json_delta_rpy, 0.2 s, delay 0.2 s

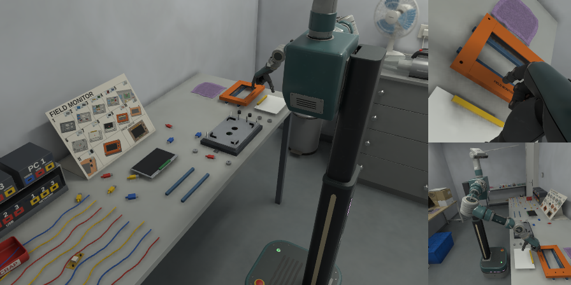R 448 -522 886, -13 -3 -99, 99 -4 -12, 71, tips 15 -12 123, 15 105 123, 6 43 75, -10 40 66, -22 39 60. Base. Camera -233 1048 1715, 44 -70 -57, -85 -52 -2

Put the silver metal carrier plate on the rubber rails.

{"arm": {"position": {"x": -2.5, "y": 37.9, "z": 8.4}, "rotation": {"roll": 0.4, "pitch": -1.5, "yaw": 9.8}, "grip": 0.46, "thumb": {"thumb_x": 0.0, "thumb_y": 9.9, "thumb_z": -0.5}, "index": {"index_x": 0.7, "index_y": -10.4, "index_z": -0.4}}}
